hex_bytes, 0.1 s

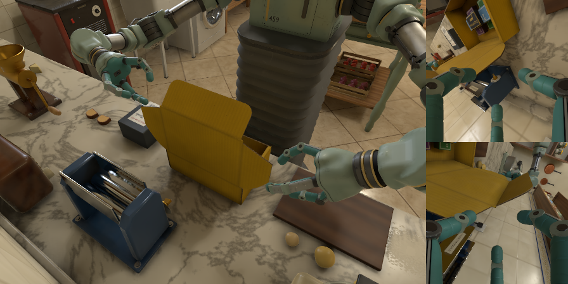R -197 388 561, 73 19 -66, 1 -96 -27, 64, tips 0 -40 147, 35 20 146, -34 20 146. L 134 444 317, -65 67 37, 60 74 -30, 66, tips 0 41 146, 35 -20 147, -36 -20 146. Base. Camera 662, -2 72 69, 100 3 0

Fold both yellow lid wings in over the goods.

7AF77D7C391D8147A38A08008008008008008008008008008017FB80380080080088E800800800800800800800800800800800800
